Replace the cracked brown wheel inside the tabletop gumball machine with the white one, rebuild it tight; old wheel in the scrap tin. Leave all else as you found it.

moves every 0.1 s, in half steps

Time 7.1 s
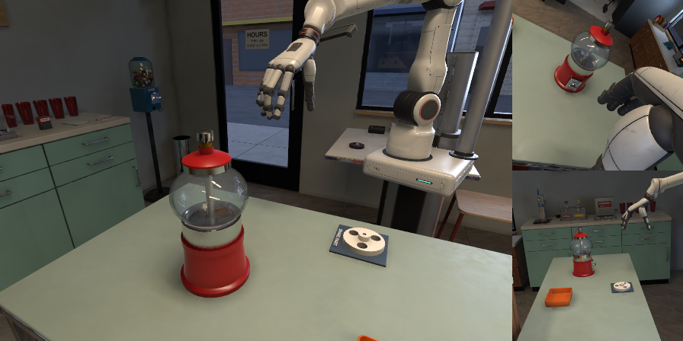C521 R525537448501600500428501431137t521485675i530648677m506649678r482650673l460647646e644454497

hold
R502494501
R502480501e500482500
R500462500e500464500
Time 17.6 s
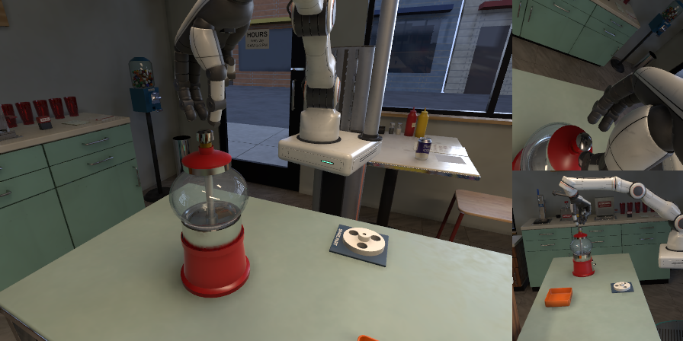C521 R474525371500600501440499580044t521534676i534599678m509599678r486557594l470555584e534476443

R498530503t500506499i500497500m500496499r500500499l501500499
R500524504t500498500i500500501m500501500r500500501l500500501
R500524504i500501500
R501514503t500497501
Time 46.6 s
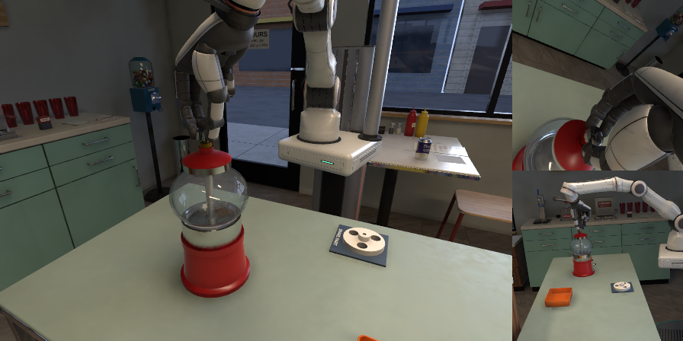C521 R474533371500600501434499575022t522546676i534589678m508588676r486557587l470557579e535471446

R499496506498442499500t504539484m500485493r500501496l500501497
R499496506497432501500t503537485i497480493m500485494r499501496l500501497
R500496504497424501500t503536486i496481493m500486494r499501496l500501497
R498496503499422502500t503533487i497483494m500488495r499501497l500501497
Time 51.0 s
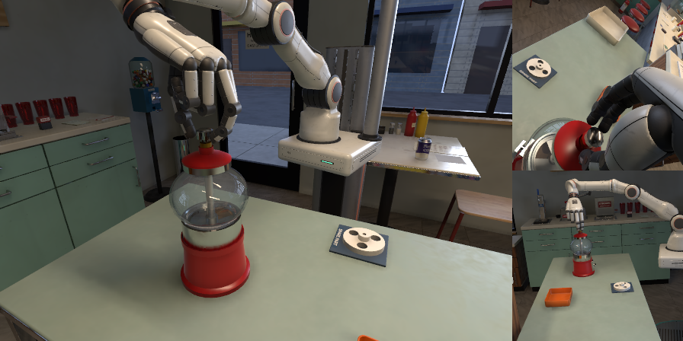C521 R473533371501600500593499464038t521537677i534596678m509596678r486557593l469557582e509480455

R501498503500506500500l500499502
R501498503500516500500
R502496504500530500500
R501496505500548500500
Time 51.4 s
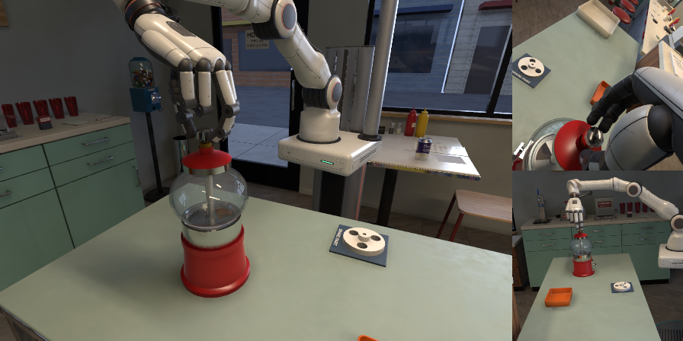C521 R473533371501600501588500453038t521537677i534596678m509596678r486557594l469556584e511475458

R501496505499562502500l501500500
R501496503497570501500
R502494501496576502500
R502496504496578502500
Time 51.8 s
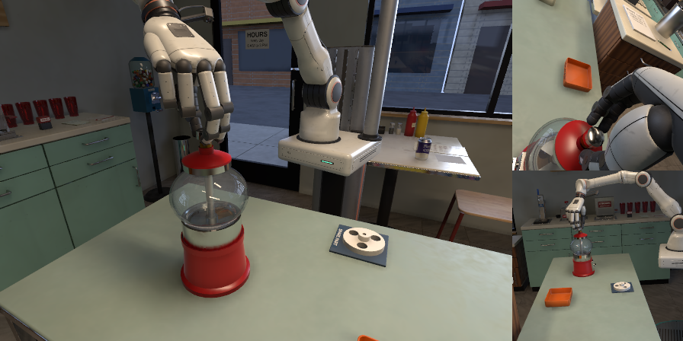C521 R473533371501600502554501416038t521537677i534596678m509596678r486557594l470556584e521459470

R502496504496576502500
R502496504496572502500
R503496502498570503500
R503496502498562503500
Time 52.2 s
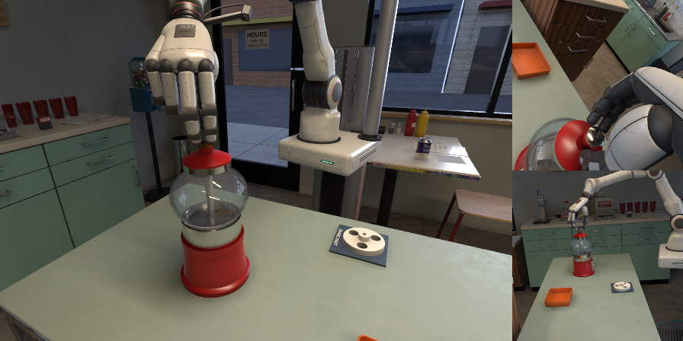C521 R474533372502600502507501400038t521537677i534596678m509596678r486557594l470556584e534449481

R502496501498552503500
R501496503498550503500
R502496504501548503500
R503496502501548503500
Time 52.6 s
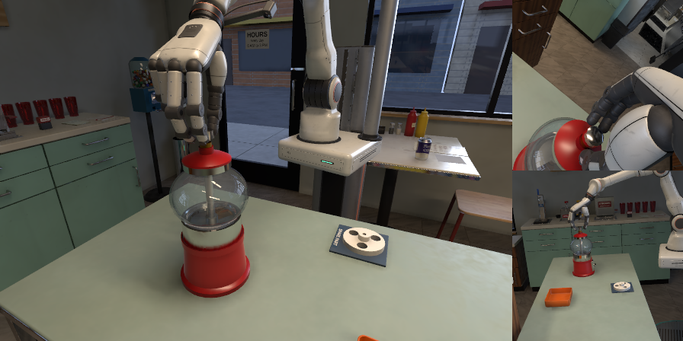C521 R474533372502600501463501407038t521537677i534596678m509596678r486557594l470556584e540446486

R503498502501548503500
R503496502501548503500
R502496501501548503500
R502498501501550503500
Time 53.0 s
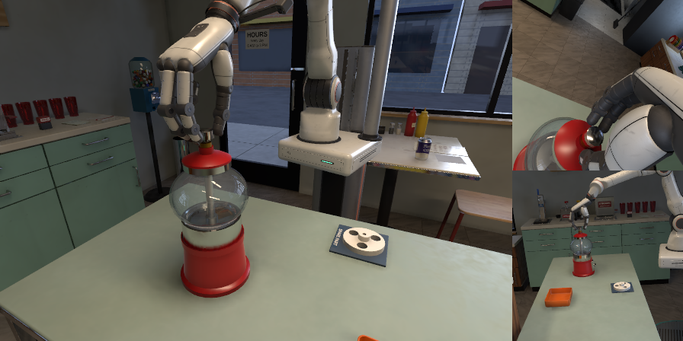C521 R474533372501600501432501427038t521537677i534596678m509596678r486557594l470556584e544445486

R502498501502554501500
R502498501502560501500
R500498500501562503500
R500496500501570503500
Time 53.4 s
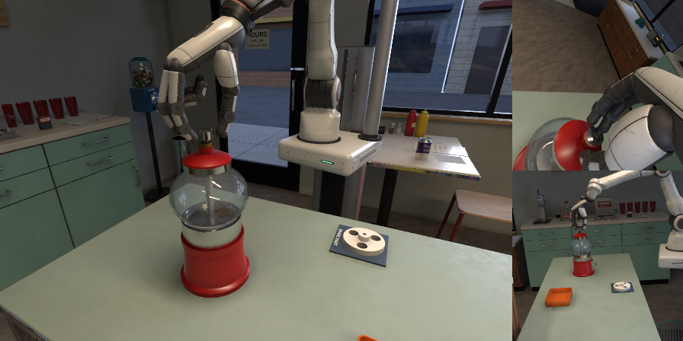C521 R474533371501600500407501463038t521537677i534596678m509596678r486557594l470556584e545447481

R500498500502580501500
R500498500504586500500
R502500501504586500500
R502500501503580499500
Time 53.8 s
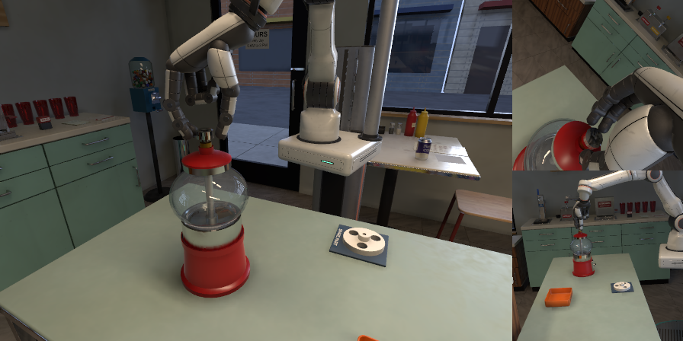C521 R474532371500600500403501525038t521537677i534596678m509596678r486557594l470556584e542454465

R501500503503576499500
R501500503503570499500
R502502501503562499500
R501502503501550498500
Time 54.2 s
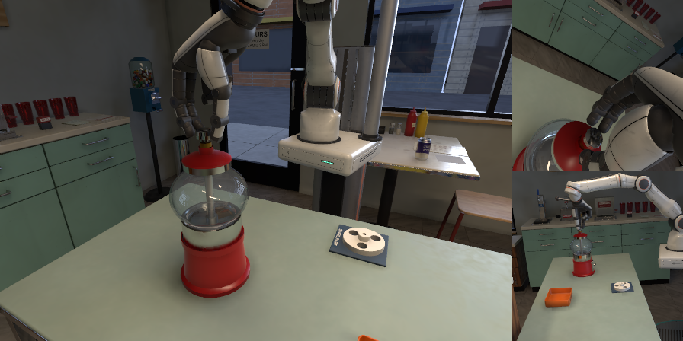C521 R474532371500600500425500566038t521537677i534596678m509596678r486557594l470556584e537468449

R501502503501534498500t500503500i500498500m500498500
R500498504501516498500t500506500i500495500m500495500
R501500503
Rt500505500i500495500m500495500
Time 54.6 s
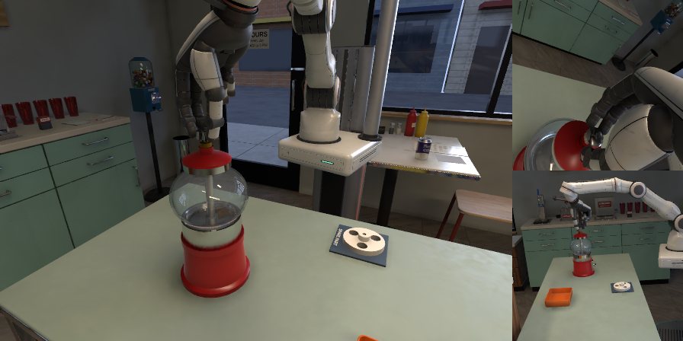C521 R474532371500600500441500580029t521542677i534592678m509592678r486557594l470556584e534474444

Rt500504500i500495500m500496500
Rt501509498i499496499m500496499r500500499
Rt503526491i498489496m500489495r500500496l500500497
Rt504538485i497483494m499484492l501500496
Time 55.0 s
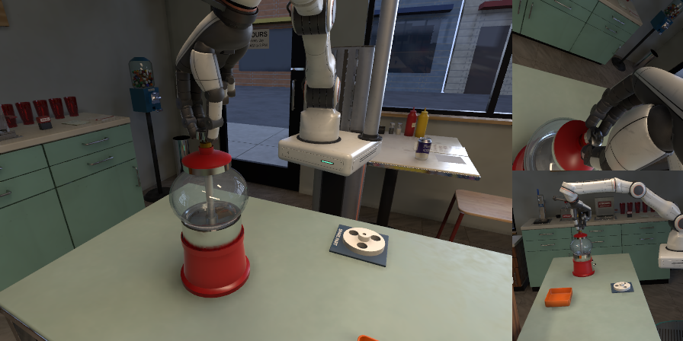C521 R474533371500600500440500580023t521545677i534589678m509589678r486557593l470556583e534474444

Rt504534487i497484495m499485493r500500496l501501496
R500496504500492500500t503534487i497482494m499484493r500500496l501501496
R499496506500482500500t503533487r500500496
R499496506500464500500t503532488i497483495m500485494r500501496l500501497
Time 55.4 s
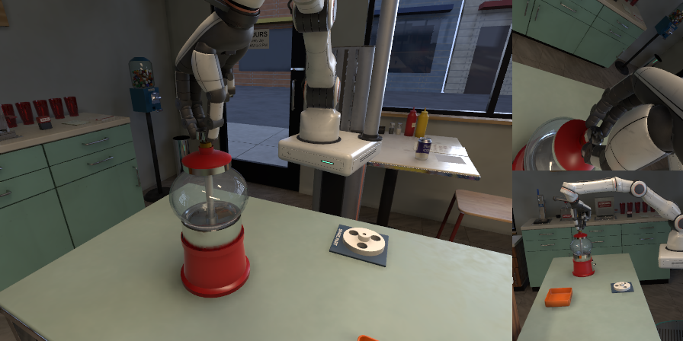C521 R474533371501600501435500576021t522546676i534589678m508588677r486557587l470557578e535472446

R499496506500446500500t502530489i497484495m500487495r499501496l500501497
R499496506499434502500t502528490i497486495r499501496l500501497
R499496506499426502500t501526491i498487496m501489496r499501496l500501497
R500496504497422501500t501523492i498489496m501491496r500501497l500501497
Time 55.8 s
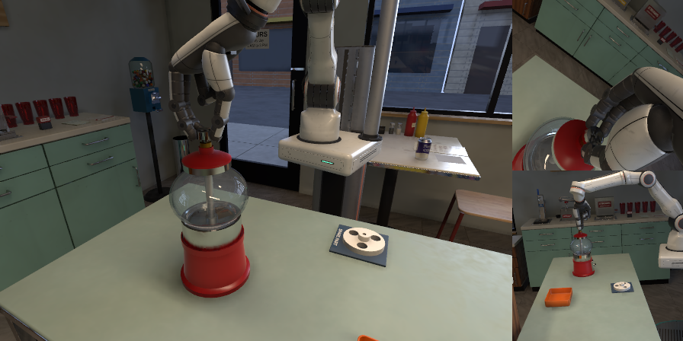C521 R474533371501600502408500538022t522546676i534589678m508588677r486558582l469558574e541458460

R500496504497420501500t500522493i498489497r500502497
R500496504497416501500t500521493m500491496
R498496503497414501500t500523493r499502499
R500496504497414501500m500490496
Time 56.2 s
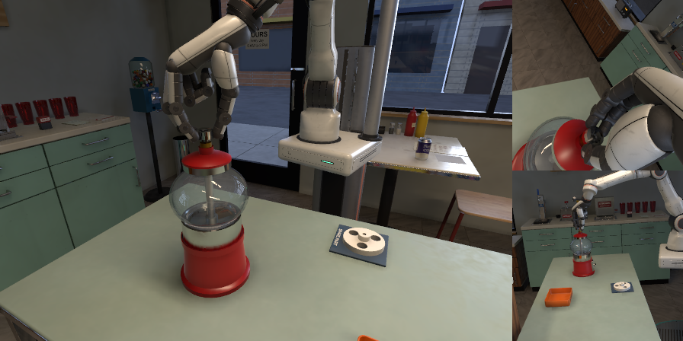C521 R474533371501600502403501477022t522545676i534589678m509588677r486560580l469559572e544448477

R500496504497424501500
R500498504496438500500
R501498503496446500500
R501496503497450501500t500521494i498489497m500491497
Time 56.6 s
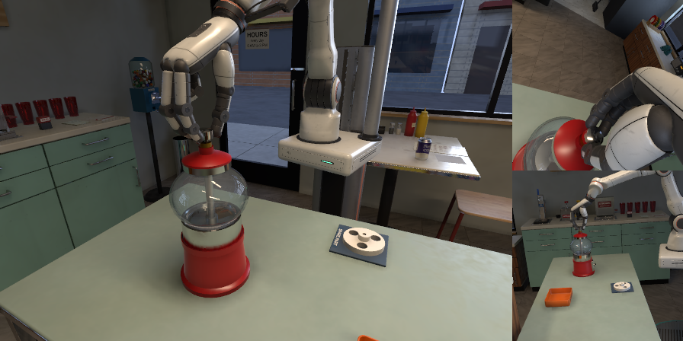C521 R474533372500600502426501433022t522545676i534589678m509588677r485561580l469559572e544445485

R501498503498452499500
R501498503498452499500t500520494i498490497
R501498503498454499500t500518494i498491497m500492497
R501498503498454499500t500516495
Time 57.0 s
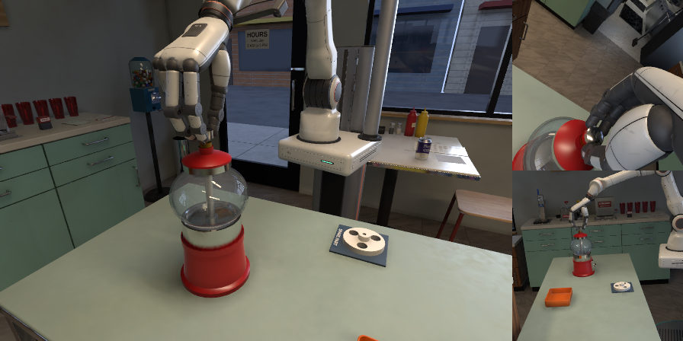C521 R474533372500600502455501411023t521545677i534589678m509589678r485561580l469559572e542446486

R501498503498452499500i499492497m500493497
R501496503498448499500t500518495i499491498m500492497
R501496503499446497500t501521493i498490497m499491496
R501498503499444497500t501523493i498489497m499490496
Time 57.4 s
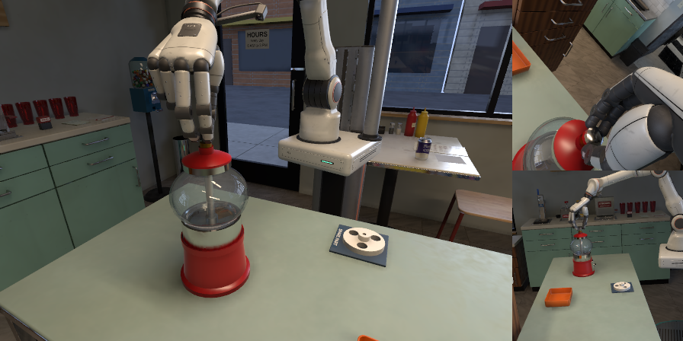C521 R474533372500600501492501400023t521545676i534589678m509588678r485561580l469559572e536448483

R501498503498438499500t501522493
R501496503498430499500t501521493
R500496500501424498500i498490497
R500498500501424498500
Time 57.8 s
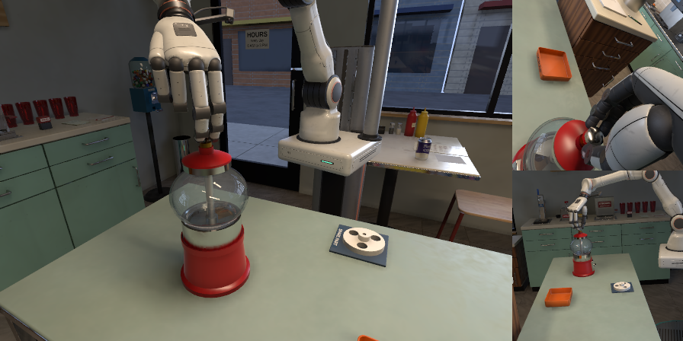C521 R473533371500600500543500410022t521545676i534589678m508588677r485561580l469559572e525455475

R502498501501424498500
R502496501501426498500
R502498501503430499500
R502498501503442499500
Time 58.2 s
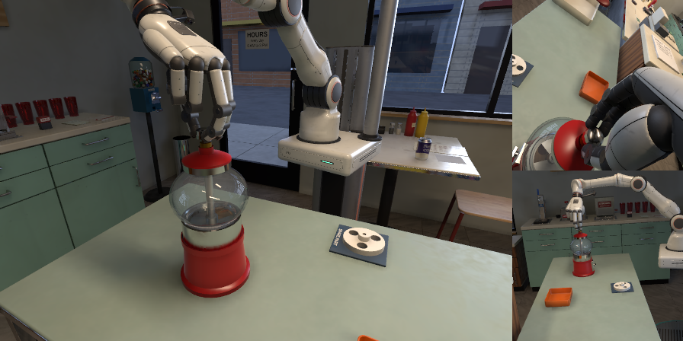C521 R473532371500600499581499441022t522545676i534589678m508588677r485561580l469559572e513470461

R502498501504462498500
R503498502504478498500t500513496i499494498m500495498
R503498502503490499500t500502500i500499500m500499500
Rt500499500i500501500m500501500
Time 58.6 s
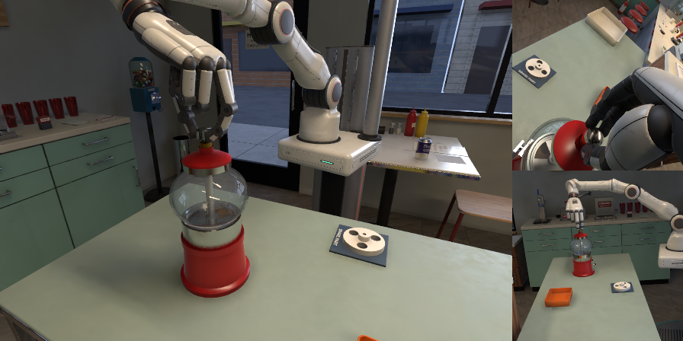C521 R473532371501600499593499464024t522544677i534589678m508588678r485561580l469559572e509480455

Rt500499500i500502500m500502500
Rt500499500i500502500m500503500
R501500503502500501500t500499499i500503500m500503500
Rt500495499i500505500m500505500r500499502l501498503
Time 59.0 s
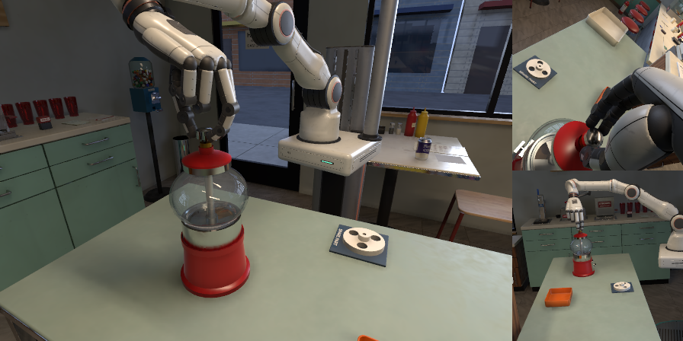C521 R473532371501600500593499464029t522541677i534592678m508591678r485561580l469559572e509481454

Rt499495499m501505500r501495505l500498505
Rt500496500r501498508l501496506
R500498504t500499500r501499506l500499507
Rt500500501r500500504l501499505
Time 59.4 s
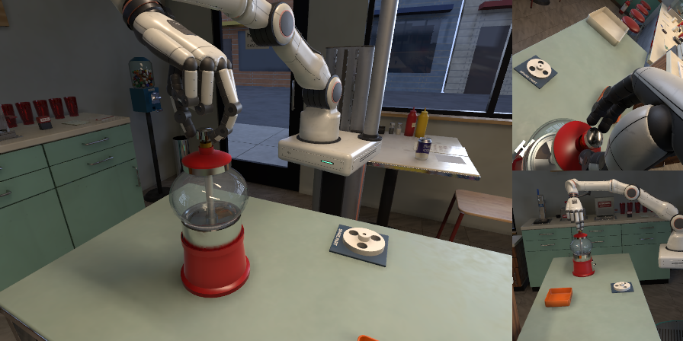C521 R473532371501600501593499464039t521536676i534596678m509596678r486557588l469555579e509481454

Rr499500503l501501504
Rr499500503
Rr500500503l500500502
Rr500500503
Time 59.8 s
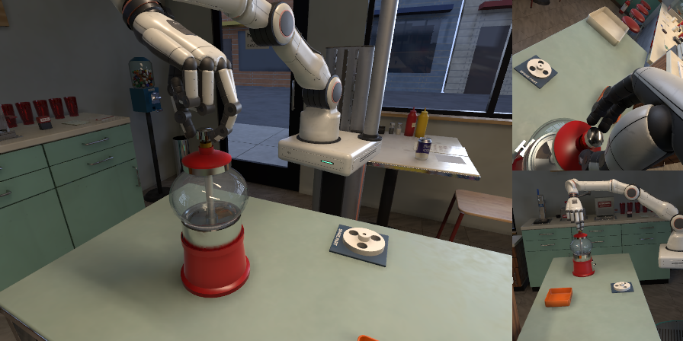C521 R473532371501600501593500464038t521536677i534596678m509596678r486557591l470556583e509481454

R501498503500504500500
R501498503500514500500l501500501
R502496504500528500500
R502496504499546502500
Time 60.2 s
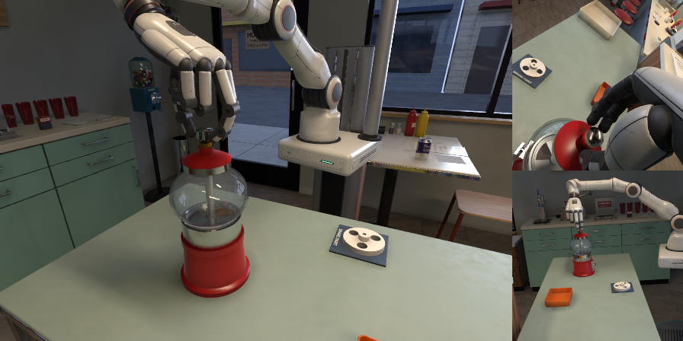C521 R473533371501600501589500455038t521536677i534596678m509596678r486557593l470555585e510476457

R501496505499560502500
R501496505497568501500
R501496503497574501500
R501496503496578502500
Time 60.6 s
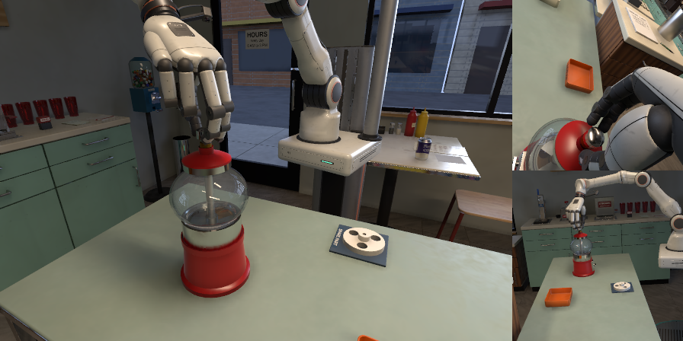C521 R473533371502600502556501417038t521536677i534596678m509596678r486557594l470556585e521460470

R502496504496576502500
R502496504496574502500
R503496502498572503500
R503496502498562503500
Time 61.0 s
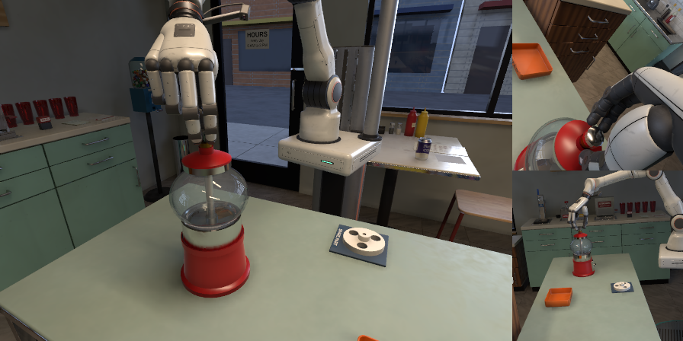C521 R474533372502600502503502400038t521536677i534596678m509596678r486557594l470556585e533449481

R502496501498552503500
R501498503498548503500
R502498504501548503500
R503496502501548503500
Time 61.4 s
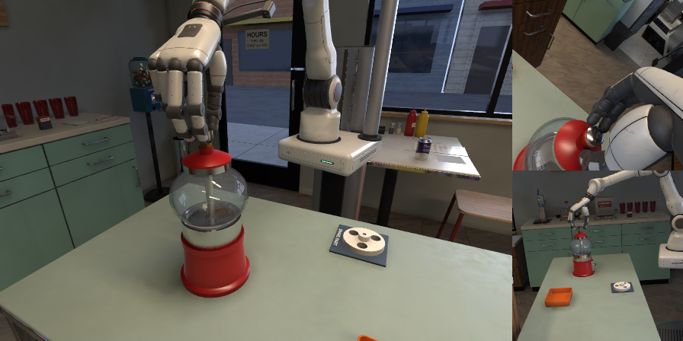C521 R474533372502600501469501405038t521536677i534596678m509596678r486557594l470556585e540446486

R503496499501548503500
R503498502501548503500
R501498503501548503500
R502498501501548503500
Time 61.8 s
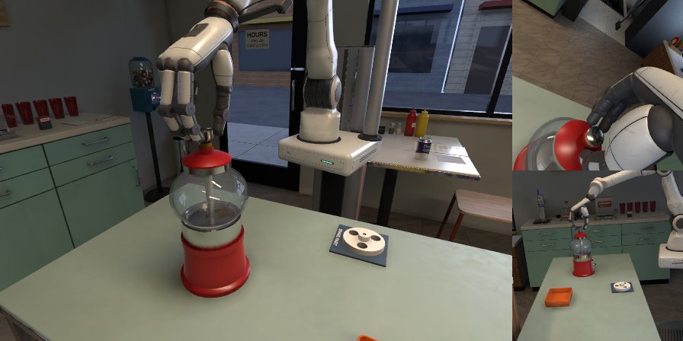C521 R474533372502600501433502426038t521536677i534596678m509596678r486557594l470556585e544445486

R502498501501554503500
R502498501501560503500
R500498500502562501500
R500496500502568501500
